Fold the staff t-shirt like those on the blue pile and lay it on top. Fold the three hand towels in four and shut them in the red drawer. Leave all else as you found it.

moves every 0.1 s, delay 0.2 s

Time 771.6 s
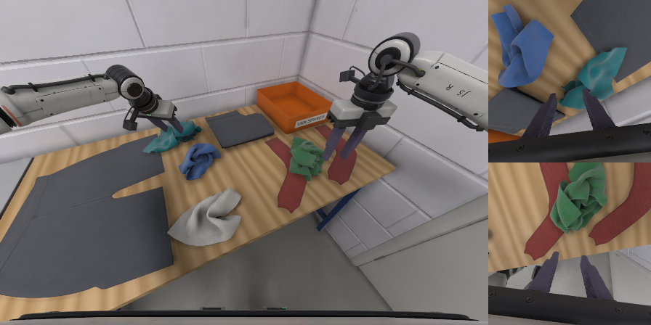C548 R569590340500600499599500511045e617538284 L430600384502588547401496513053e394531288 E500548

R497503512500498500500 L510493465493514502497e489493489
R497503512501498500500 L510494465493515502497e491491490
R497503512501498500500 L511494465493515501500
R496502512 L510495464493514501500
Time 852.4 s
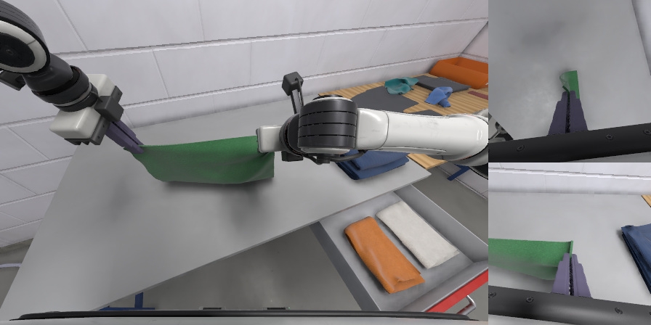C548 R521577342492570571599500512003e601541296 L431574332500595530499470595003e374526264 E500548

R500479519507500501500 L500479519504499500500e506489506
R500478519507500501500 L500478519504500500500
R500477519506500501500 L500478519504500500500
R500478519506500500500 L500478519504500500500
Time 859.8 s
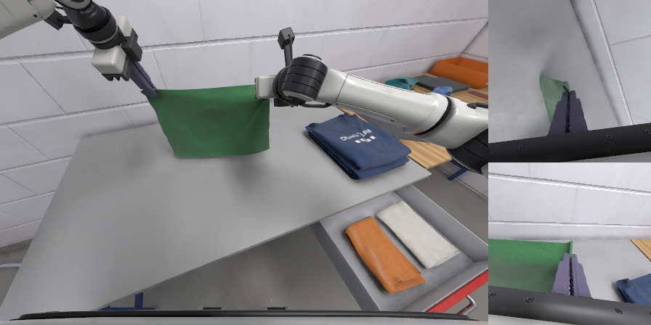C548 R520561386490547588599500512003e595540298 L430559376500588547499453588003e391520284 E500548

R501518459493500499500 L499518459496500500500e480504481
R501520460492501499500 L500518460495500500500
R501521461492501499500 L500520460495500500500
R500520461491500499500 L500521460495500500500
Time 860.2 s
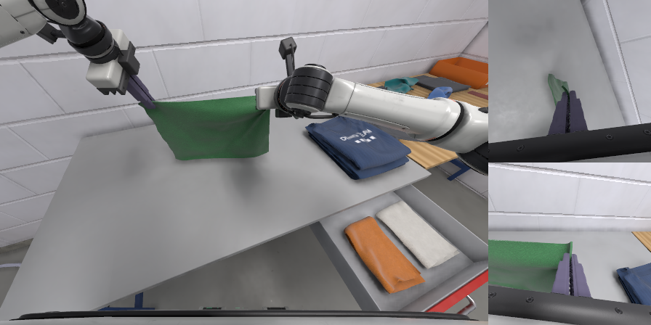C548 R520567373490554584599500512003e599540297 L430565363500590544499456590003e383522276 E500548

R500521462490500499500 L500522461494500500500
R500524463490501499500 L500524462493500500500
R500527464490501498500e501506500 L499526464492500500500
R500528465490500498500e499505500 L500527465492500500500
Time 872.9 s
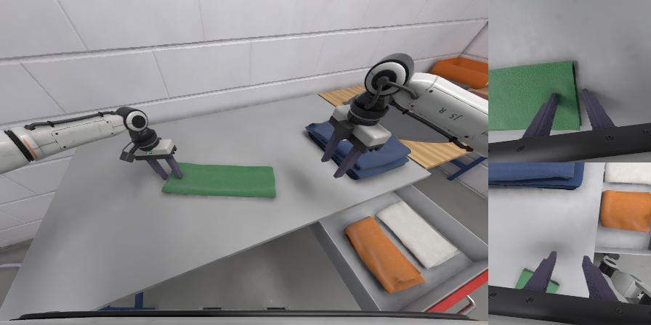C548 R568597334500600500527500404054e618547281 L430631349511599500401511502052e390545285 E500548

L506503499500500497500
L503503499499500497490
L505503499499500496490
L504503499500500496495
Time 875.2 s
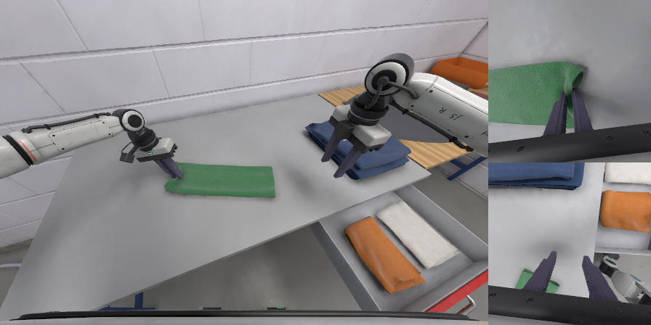C548 R568597334500600500527500404054e618547281 L437630349524597499403524502012e389547283 E500548

R501500500500501500500 L511478500500501501500
R502500500500502500500 L514476499500500501500
R502500500500502500500 L515476499500501502500
R501500499500502500500 L516478499
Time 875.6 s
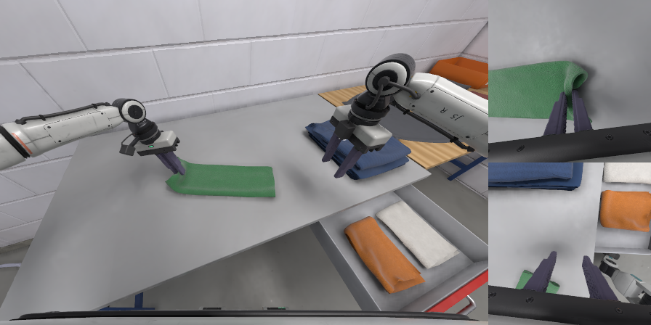C548 R568597334500600500525500403054e619546281 L441622349523597499403523503012e389544284 E500548

L517480499
R501500500500501500500 L518481499499500501500
R502500500500502500500e500500500 L520480500e510488508
L521481499
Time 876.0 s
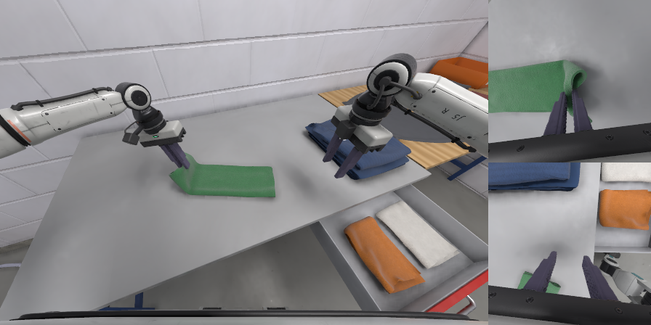C548 R569597334500600500523500403054e619546280 L448612348521598499402521504012e391540286 E500548

R501500500500501500500 L523481498
R501500499500502500500 L524481498
L525482499500500501500
R502500500500501500500 L525484499
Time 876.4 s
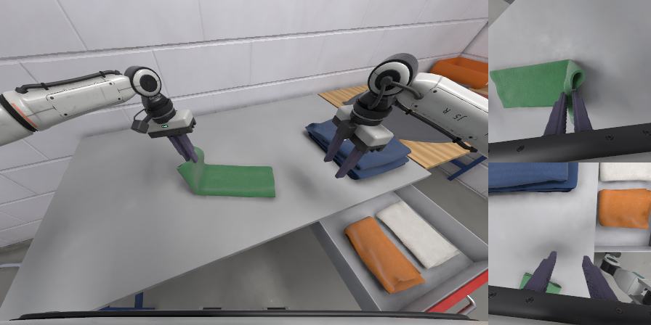C548 R569597334500600500520500402054e619547280 L458604348520598499402520504012e396536290 E500548

R502500500500502500500 L525487499
L526490499
R501500500500501500500 L526493498e517493509
R501501500500501500500 L526496498
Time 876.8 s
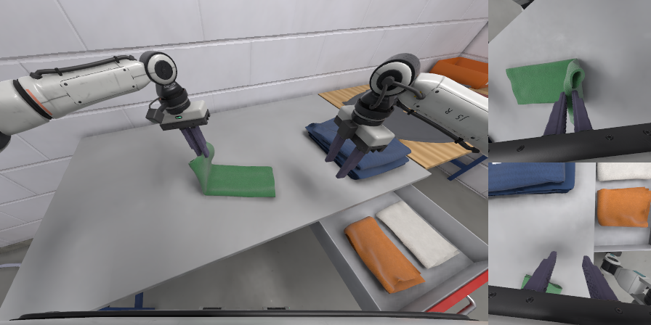C548 R570597334500600500518500402054e619546280 L469597348519598499402519504012e402533294 E500548

R501501499500502500500 L526499498501500500500
R501500499500502500500 L527502499
R501500500500502500500 L528504499500500501500
R501500500500502500500 L528506498
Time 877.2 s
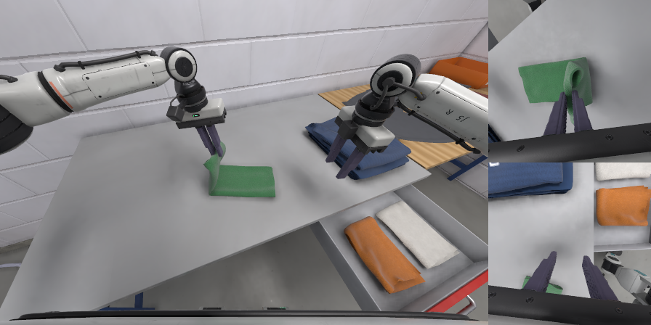C548 R571597334500600500515500401054e620547279 L482596347519598499402519504012e412531299 E500548

R502500500 L528508498
R502500500500501500500 L528509498
R501500500500502500500 L527510498501500500500e522502506
R501500499500502500500 L525511498e521500505
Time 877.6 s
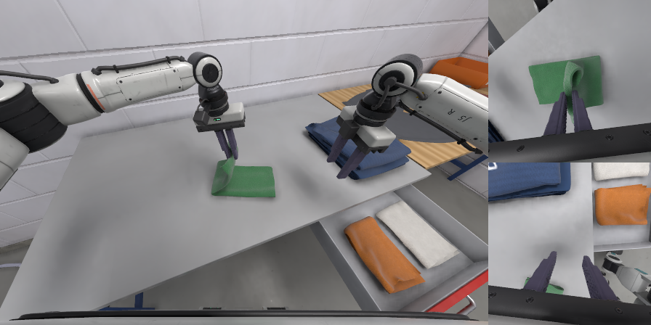C548 R571597334500600500513500401054e620547279 L493599346518598499402518504012e420532302 E500548

R501500499500502500500 L524511499
R501500500 L523513499500500501500
R502500500500502500500 L522517499
L521520499
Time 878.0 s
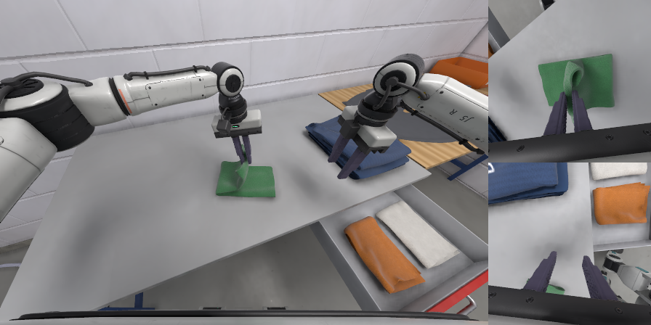C548 R572597333500600500510500401054e620546279 L505604346517599499402517504012e432534304 E500548

R501500500500501500500 L519521499
R501500500500502500500 L517523498501500500500
L515524499
R501500499500501500500 L512524499500500501500
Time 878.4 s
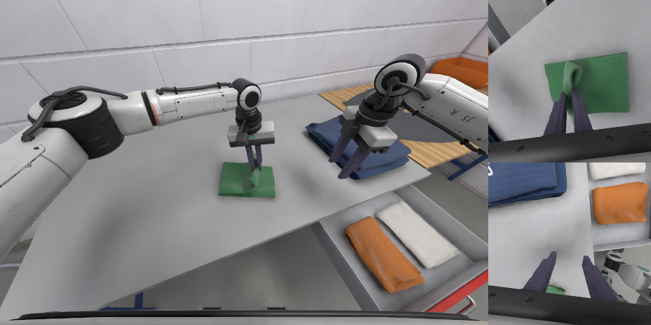C548 R572597333500600500508500400054e621546278 L513612345516599499401516504012e438538305 E500548

R501500499500501500500 L508522499
R501500500500502500500 L505519499
R501500500 L503515500
L502511500
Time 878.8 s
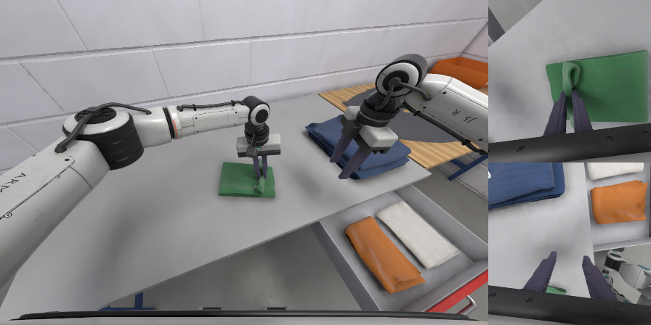C548 R573597333500600500506500400054e621546278 L518623345515599499401515504012e445544304 E500548

L501506500
L500502500
hold
hold
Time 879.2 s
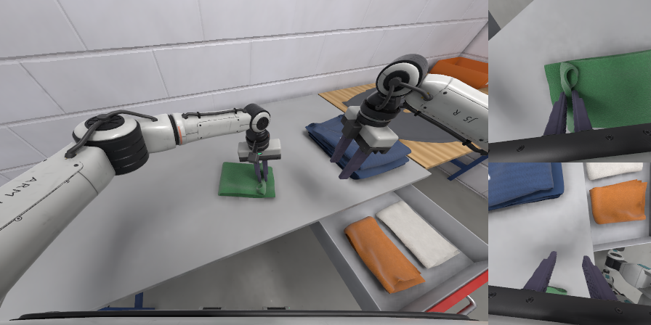C548 R573597333500600500505500400054e621546278 L518626345515599499401515504012e446547304 E500548

L501500500500500500507
L503500500500500500510
L505500500500500500508
L505499500500500500518e506496500
L504499500
L505499500500500500518
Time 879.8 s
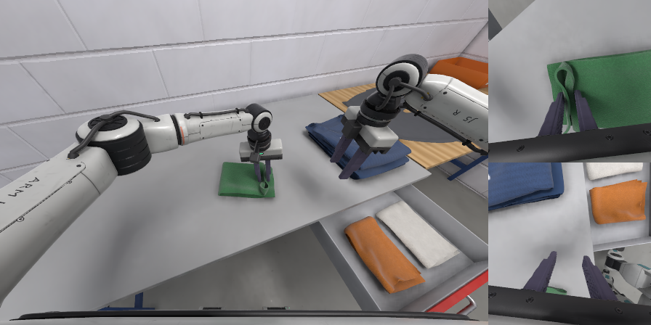C548 R573597333500600500505500400054e621547278 L520626345515599499401515504022e448546304 E500548

R500500500 L505500499
L504499499
hold
L501500500
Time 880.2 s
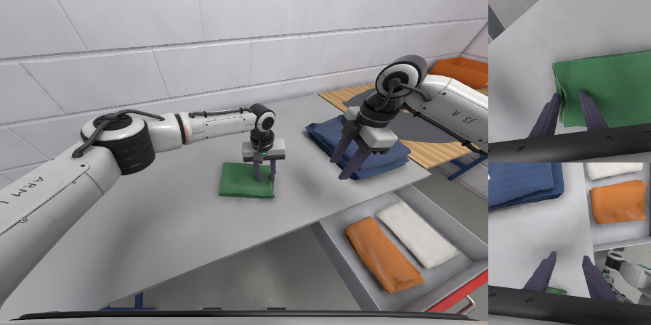C548 R573597333500600500505500400054e621547278 L522626344515599499401515504040e450546304 E500548

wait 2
L508499499500500499500
L515498498500500498500
L518498498500500497500
L518499499500500497500
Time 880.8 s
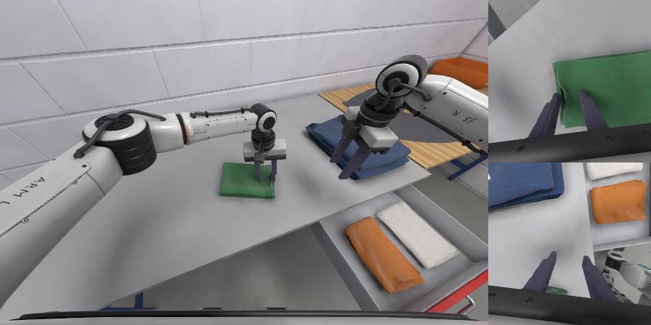C548 R573597333500600500505500400054e621547278 L523626344516599499401516504040e451546304 E500548

L520500499500500497500
L520499499500500497500
L515498499500501498500
L508496499500502499504
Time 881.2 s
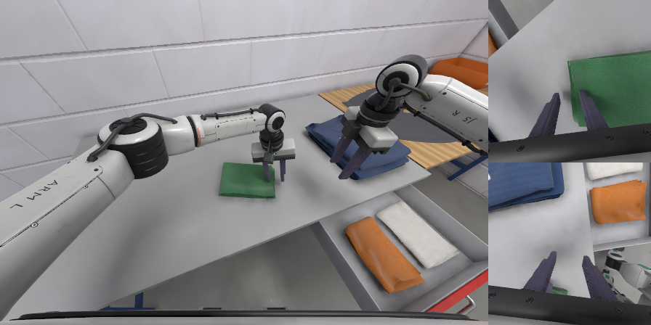C548 R573597333500600500505500400054e621547278 L533625344520598499402521504040e459548302 E500548

L503489498500503499500
L501482498501504499506
L499483498501506501500
L497488498501509503500
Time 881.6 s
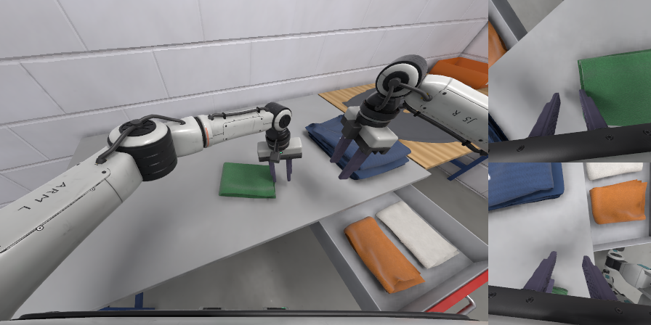C548 R573597333500600500505500400054e621547278 L536623343522598498403522507041e460547302 E500548

L495491497501510504500
L492492497501511504503e502490501
L490492497502511504500
L488492497502511504500
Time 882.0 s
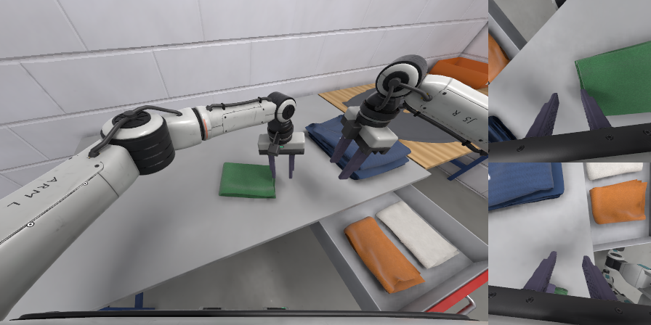C548 R573597333500600500505500400054e621547278 L535617342518598497404519519046e460544302 E500548

L485493497501511504500
L483494497501511504503
L481494497502511504500
L479495496502511505500
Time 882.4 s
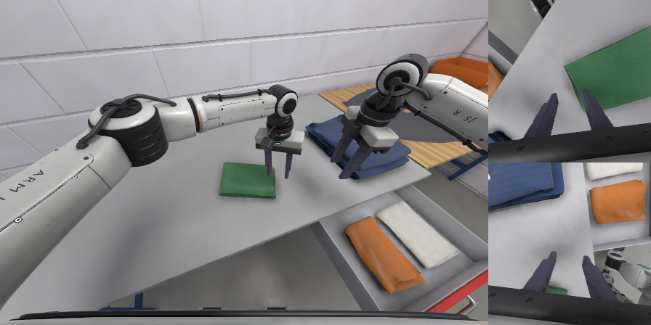C548 R573597333500600500505500400054e621546278 L529613340512599497407512535049e458539303 E500548

L477497495501511505500
L476497496501511504503
L478497497501510503500
L481498497501508503500e487492501
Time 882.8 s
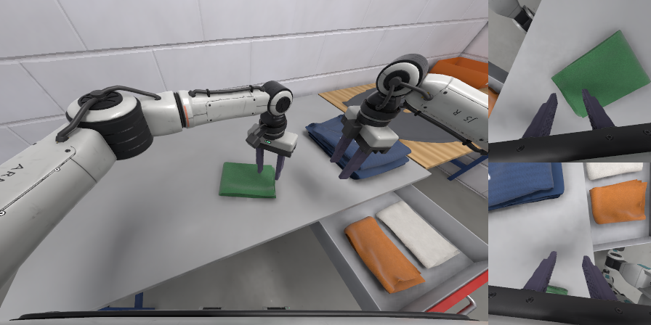C548 R573597333500600500505500400054e621546278 L521611339505600498414505551052e451537304 E500548

L485500497500506503500
L489500498500504502500
L494500499500502501500
hold
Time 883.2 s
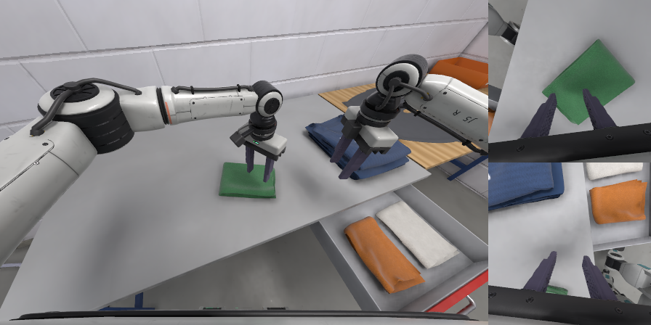C548 R573597333500600500505500400054e621547278 L511611337500600500422501562055e444535305 E500548

hold
R492500499 L496500499500503500500
R482500498501501500500 L491500497501506500500
R472501498502501500500 L487500496502508501500
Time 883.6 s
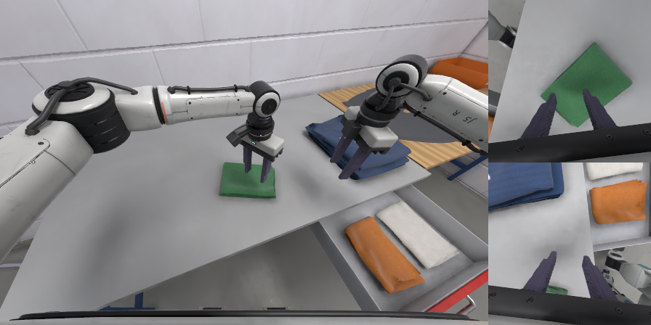C548 R573597333500600500505500400054e620547278 L510610337500600500423500564055e442534305 E500548

R466502498502501500500 L484501495502510501500
R462503497502501500500 L481501495502512501500
R458504497502501500500 L479501495502514501500
R459506497503501500500 L480501495502514501500
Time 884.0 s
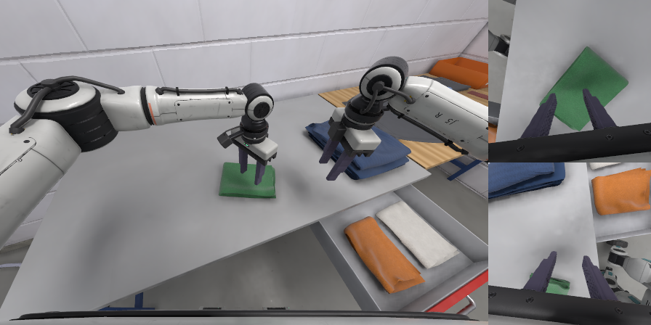C548 R562597332500600502503502400054e617548282 L505611335499600502431498572055e437534305 E500548

R461507497503501501500 L481502495502514501500
R465508498503501501500 L483502496502515502500
R467509499503501500500 L484502497503515502500
R470510499503502500500 L486502497503514501500e484494496
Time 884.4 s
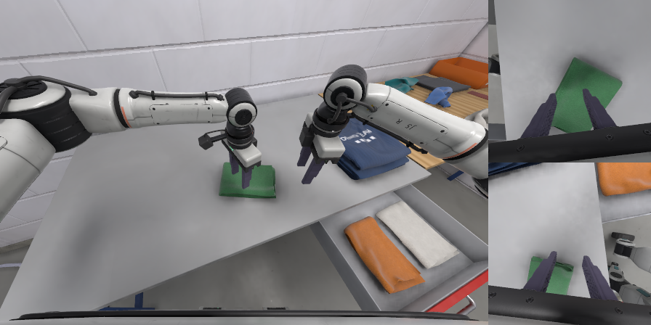C548 R544600331500600506502506400054e607550290 L496611333499600506448494585055e427533304 E500548

R474511499 L487503498502514501500e488496497
R478513499502501501500 L489503498502515502500
R480513500503501501500 L491504498502515501500
R484514500503501500500 L492505499502514501500
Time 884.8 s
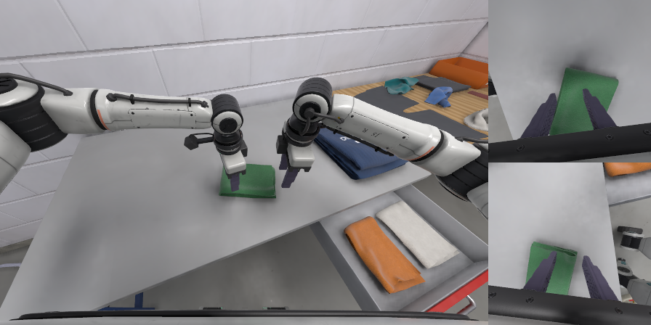C548 R531604330501599510499510401054e598553295 L490612332498599511468489594055e421532302 E500548

R487514500503501500500 L494505499503514501500
R491515500503502500500 L497505500503515501500
R495516500503502500500 L498506500502514501500
R498519501503500500500 L498512500502508501500
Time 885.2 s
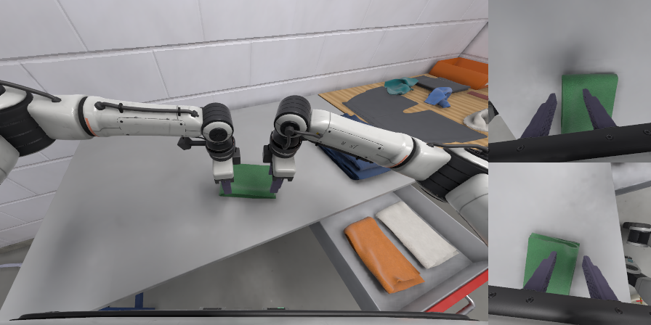C548 R523612330501599515497515401054e593558296 L486615331500599516493484599055e415533300 E500548

R499523502503500500500 L499519502502503501500
R500524502 L501523502502500500500
R500523502501500500500 L501524502
R500518502502500500500 L500520501502500500500e503506501
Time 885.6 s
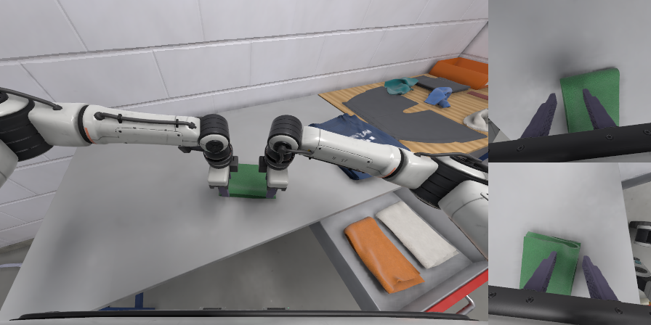C548 R522619330501598519496519402054e593561295 L486620331500598518504482598055e415536300 E500548

R500513501 L500514501e503504501
R500507500e502500499 L500507500
hold
hold
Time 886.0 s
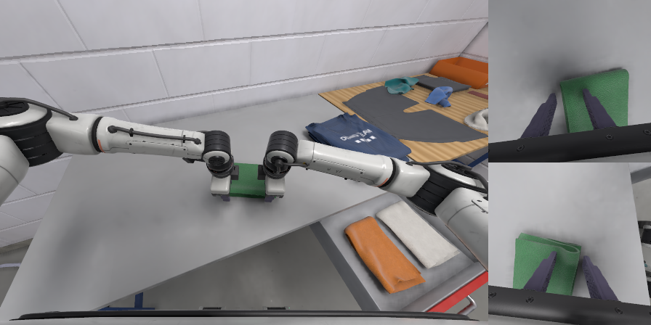C548 R522627331501598521496521402054e593564294 L486628332500598521504479598055e416538301 E500548

hold
hold
hold
R500501500 L500501500
